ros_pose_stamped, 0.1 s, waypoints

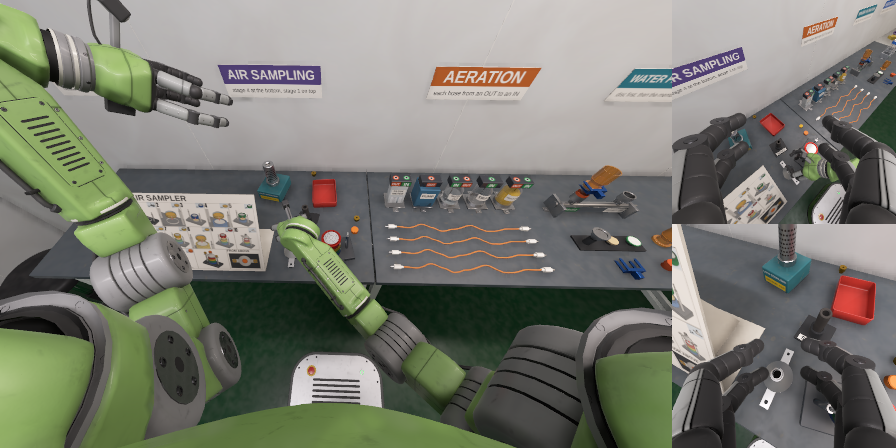R 535 172 167, 61 31 -73, 45 -89 0, 40, tips 18 -29 146, 18 27 146, -18 27 146, -18 -27 146. L 517 251 595, 62 -54 -57, -66 -75 0, 85, tips 18 50 147, 18 -50 147, -18 -50 147, -18 50 147. Base. Camera 105 4 801, 57 2 -82, 3 -100 0
right_pose: {position: {x: 0.5351, y: 0.1719, z: 0.1669}, orientation: {x: -0.905, y: -0.215, z: -0.358, w: 0.085}}
right_gripper: {position: 0.0401}
right_thumb: {thumb_x: 0.0184, thumb_y: -0.0294, thumb_z: 0.1463}
right_index: {index_x: 0.0184, index_y: 0.0267, index_z: 0.1459}
right_middle: {middle_x: -0.0184, middle_y: 0.0270, middle_z: 0.1459}
right_ring: {ring_x: -0.0184, ring_y: -0.0265, ring_z: 0.1459}
left_pose: {position: {x: 0.5167, y: 0.2505, z: 0.5947}, orientation: {x: 0.830, y: -0.312, z: 0.433, w: 0.163}}
left_gripper: {position: 0.0846}
left_thumb: {thumb_x: 0.0184, thumb_y: 0.0502, thumb_z: 0.1467}
left_index: {index_x: 0.0184, index_y: -0.0504, index_z: 0.1467}
left_middle: {middle_x: -0.0184, middle_y: -0.0505, middle_z: 0.1468}
left_ring: {ring_x: -0.0184, ring_y: 0.0503, ring_z: 0.1469}
base: {forward: 0.0000, left: 0.0000, turn_left: 0.000}

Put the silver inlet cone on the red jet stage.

right_pose: {position: {x: 0.5354, y: 0.1815, z: 0.1466}, orientation: {x: -0.914, y: -0.156, z: -0.370, w: 0.061}}
right_gripper: {position: 0.0387}
right_thumb: {thumb_x: 0.0184, thumb_y: -0.0280, thumb_z: 0.1457}
right_index: {index_x: 0.0184, index_y: 0.0240, index_z: 0.1449}
right_middle: {middle_x: -0.0184, middle_y: 0.0244, middle_z: 0.1449}
right_ring: {ring_x: -0.0184, ring_y: -0.0249, ring_z: 0.1456}
left_pose: {position: {x: 0.5178, y: 0.2506, z: 0.5942}, orientation: {x: 0.830, y: -0.312, z: 0.433, w: 0.164}}
left_gripper: {position: 0.0840}
left_thumb: {thumb_x: 0.0184, thumb_y: 0.0503, thumb_z: 0.1467}
left_index: {index_x: 0.0184, index_y: -0.0506, index_z: 0.1463}
left_middle: {middle_x: -0.0184, middle_y: -0.0507, middle_z: 0.1468}
left_ring: {ring_x: -0.0184, ring_y: 0.0511, ring_z: 0.1468}
base: {forward: -0.0004, left: -0.0005, turn_left: 0.000}
